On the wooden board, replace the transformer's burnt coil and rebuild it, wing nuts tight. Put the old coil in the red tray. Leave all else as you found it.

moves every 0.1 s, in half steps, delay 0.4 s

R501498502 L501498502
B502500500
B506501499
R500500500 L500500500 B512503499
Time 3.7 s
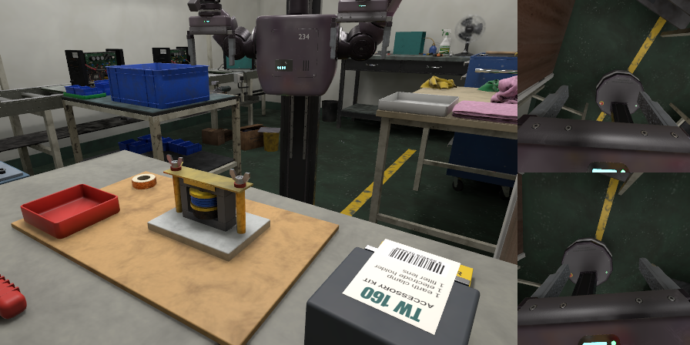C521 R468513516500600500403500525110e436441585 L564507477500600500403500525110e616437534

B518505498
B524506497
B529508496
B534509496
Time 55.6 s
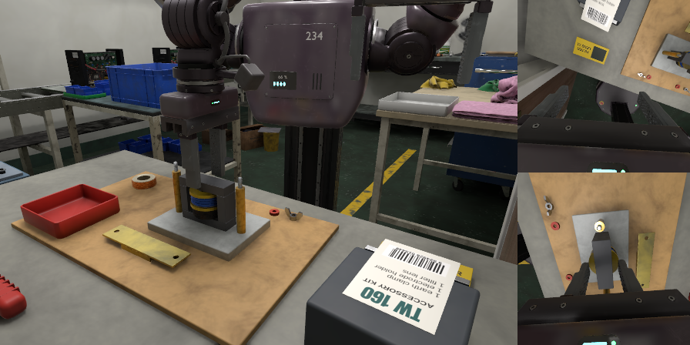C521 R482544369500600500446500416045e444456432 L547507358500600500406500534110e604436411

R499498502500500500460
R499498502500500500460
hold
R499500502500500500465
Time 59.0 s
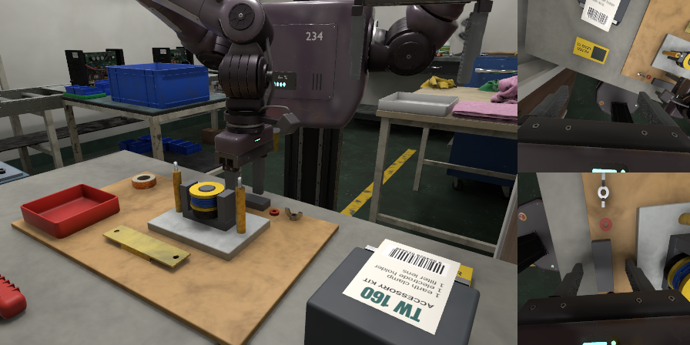C521 R496563391500600501446500416066e440463429 L547507358500600500406500534110e604437411

R468448451e512476510
R461468439e517486499
R457484432e518498488
R463502442e516508482
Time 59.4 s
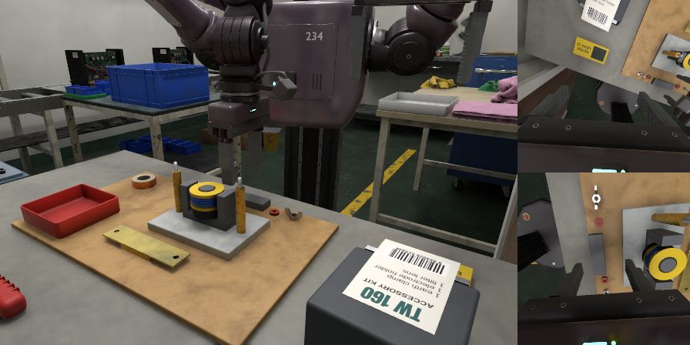C521 R494549388500600500446500416066e439458434 L547507359500600500406500534110e604437411

R471516456e512514480
R483530479e505518483
R495534495e499518487
R499536502
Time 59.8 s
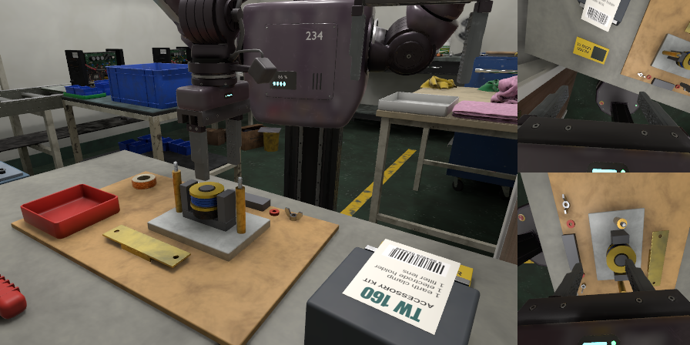C521 R485543374500600501446501416066e442455434 L547507358500600500406500534110e604436411

R499532502498500499500
R499520502
hold
hold
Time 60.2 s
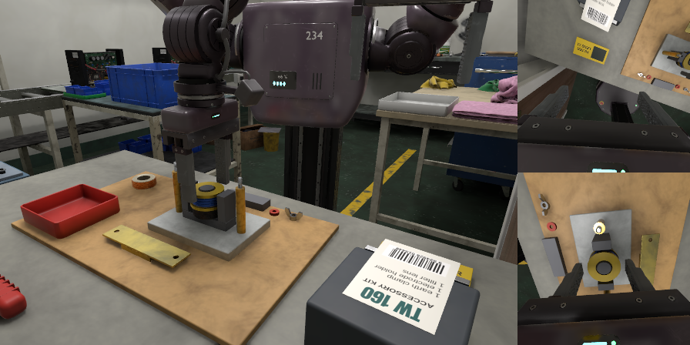C521 R482550369500600501446501416066e443458431 L547507358500600500406500534110e604436411

hold
hold
R499500502500500500460
R499500502500500500460
R499498504500500500460
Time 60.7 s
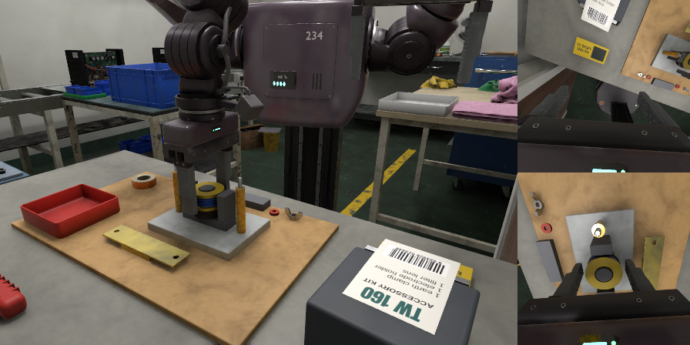C521 R482553369500600500446500416066e443461429 L547507358500600500406500534110e604436411

hold
R499498502500500500460
R499500502500500500460
R499498502500500500490
R499486502500500500490
R499474502500500500490
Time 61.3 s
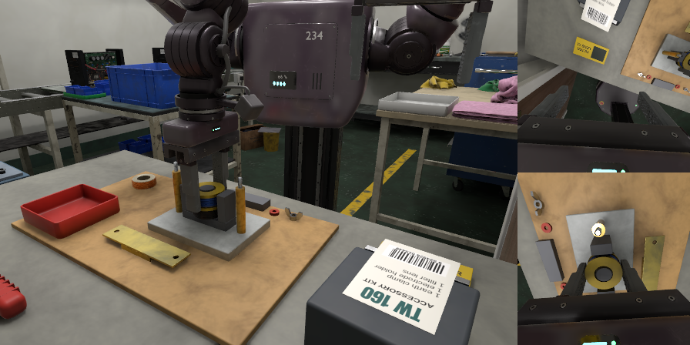C521 R482553370500600500446500416052e443460430 L547507358500600500406500534110e604436411

R499462502
R499456504
R491456508
R482458513
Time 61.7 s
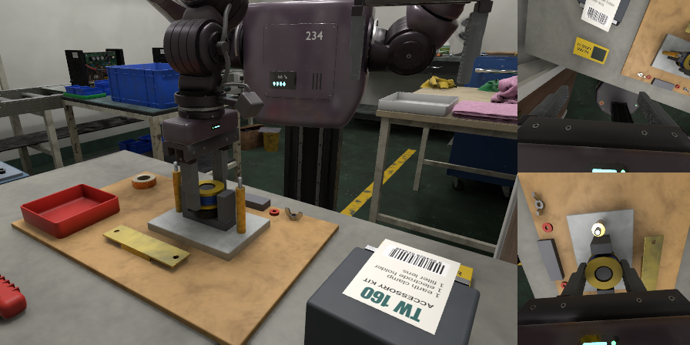C521 R482552369500600501446500416052e443460430 L547507358500600500406500534110e604436411

R469460522e485478529
R458462530e477478537
R451470534e468486539
R451482534e467494536
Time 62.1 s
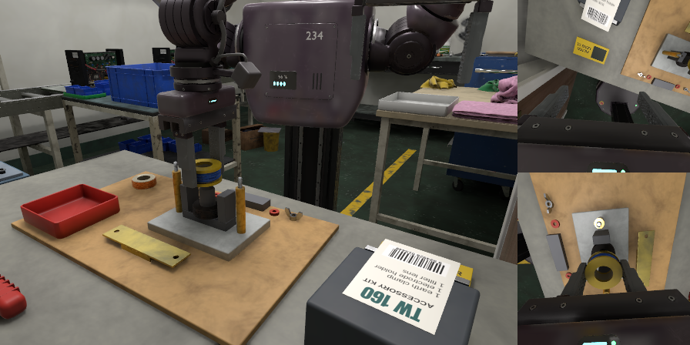C521 R482544370500600500446500416052e443456432 L547507358500600500406500534110e604436411

R456492531e470498531
R461500526
R464506525
R466512524
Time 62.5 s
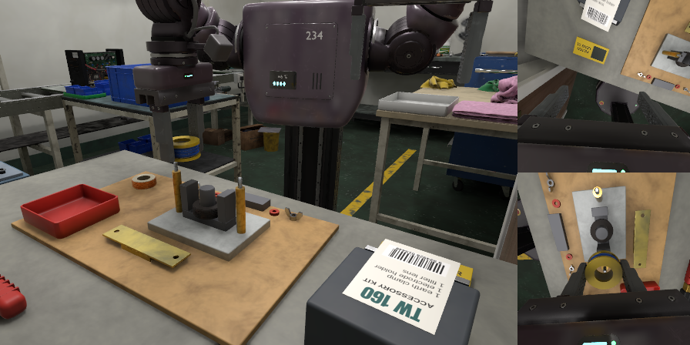C521 R472536376500600500446500416052e437452441 L547507358500600500406500534110e604436411

R471518521
R474524520
R477530516
R481532515
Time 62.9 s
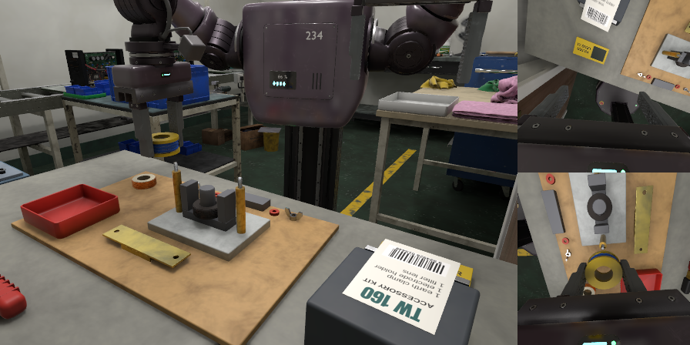C521 R463537382500600500446500416052e430452447 L547507358500600500406500534110e604436411

R484534512
R487536511e490514499
R491538510e492512498
R491538508
